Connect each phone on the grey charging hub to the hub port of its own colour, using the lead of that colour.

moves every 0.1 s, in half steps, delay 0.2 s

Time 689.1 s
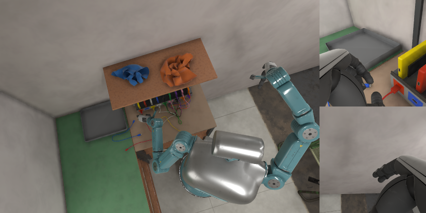C571 R603751367500600500538500592096t515488623i521606624m504606625e631741296 L431885360497586550600501504009t518470607i517435608m506456574e462854264

B480523500
L504498502500500500500 B490512500
hold
hold
hold
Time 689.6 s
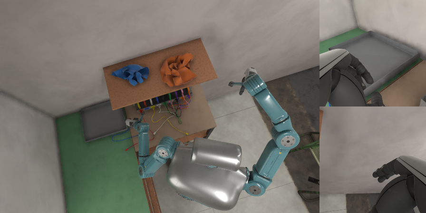C571 R586751361500600500538500592096t515488623i521606624m504606625e618741292 L413885355498586550600500504009t518470607i517435608m506456574e448854260

hold
hold
hold
hold
L499500498500514500500
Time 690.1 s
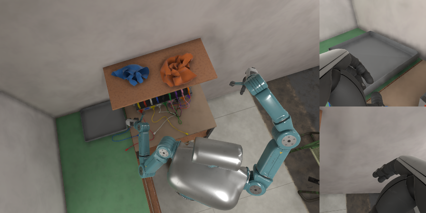C571 R587751362500600500538500592096t515488623i521606624m504606625e618741292 L414885355497586550600501504009t518470607i517435608m506456574e449854260

L498504494500528500500
L496512479500546500500t500498499i500502499m500500499
L495520465500558500500t500499500i500502500m500500501e453412426
L494526451499564498500t500498499i500502499m500500499e451396427
L492528445499564498500t500496499i500504499m500500497e458400444
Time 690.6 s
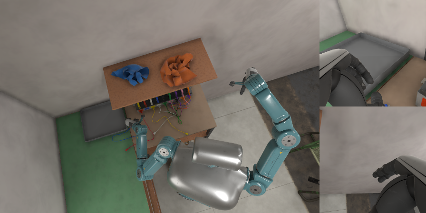C571 R587751362500600500538500592096t515488623i521606624m504606625e618741292 L414886354507587550599501485009t518470606i518435608m506456574e445848253

L492522452502554499500t500500501i500500501m500500501e463416467
L494518463502540499500t500501501i500499501m500500501e464430486
L496516469500534500500m500500502e475452495
L494516470500532500500e489476498
L494516470500532500500e499492496
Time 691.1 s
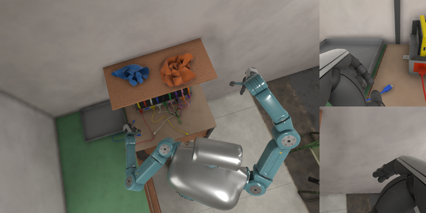C571 R587751362500600500538500592096t515488623i521606624m504606625e618741292 L414892342530587540580500440006t518468607i518437608m506457574e434825241

L494516470500534500500e500500500
L495516472500534500500e510518501
L498518472500536500500e524544503
L503528472500544500500e531564513
L509538474500548500500e525566527
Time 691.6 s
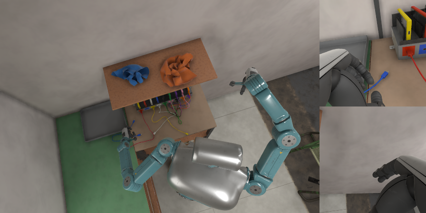C571 R587751362500600500538500592096t515488623i521606624m504606625e618741292 L412897333541587528557500418007t518469607i518436608m506457574e435826241

L515538487500538500500e511548531
L515532497500526500500
L510518501
hold
L502502499498500501500
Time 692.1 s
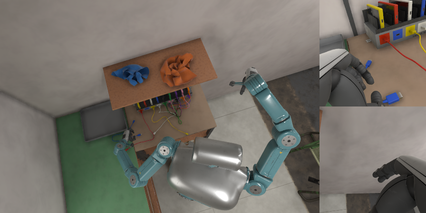C571 R587751362500600500538500592096t515488623i521606624m504606625e618741292 L415904328548586515529500404007t518469607i518436608m506457574e438836246

hold
hold
L504506502
L509518503
L516530506500502500500
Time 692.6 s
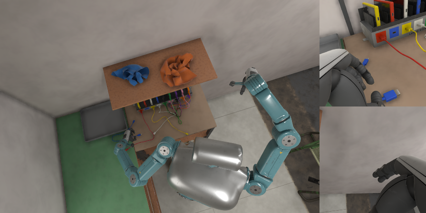C571 R587751362500600500538500592096t515488623i521606624m504606625e618741292 L416905328548587514528500404007t518469607i518436608m506457574e438836247

L522538507
L521536505
L518530505
L514522503
L509516503t500499500i500501500
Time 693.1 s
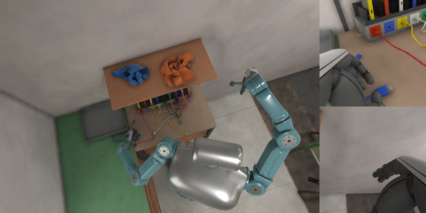C571 R587751362500600500538500592096t515488623i521606624m504606625e618741292 L420913329548587513527500404007t518469607i518436608m506457574e440841249

L506510501t500495500i500505500
L503508501
Li501505500
L502510499t499500499i500501499
Lt500497498i501504498m500500498
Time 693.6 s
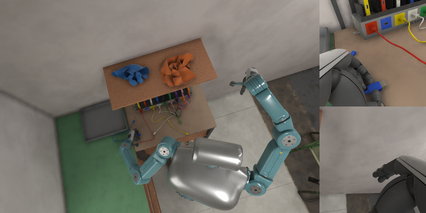C571 R587751362500600500538500592096t515488623i521606624m504606625e618741292 L422916330548587514527500404003t518467607i518439608m506457574e442843250

Lt500494496i501507496m500500497
Lt500493497m500500497
Lt500492497i501508497m500500497
Lm500500497
Lm500500497
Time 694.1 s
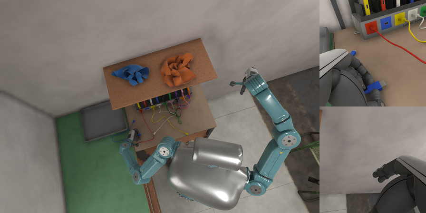C571 R587751362500600500538500592096t515488623i521606624m504606625e618741292 L422916330548587514527500404003t519467605i518440607m506456571e442843250

L501508497e529528507
Lm500500497e556554518
L499506498e568564529
Le566560540
Lm500500497e562556550
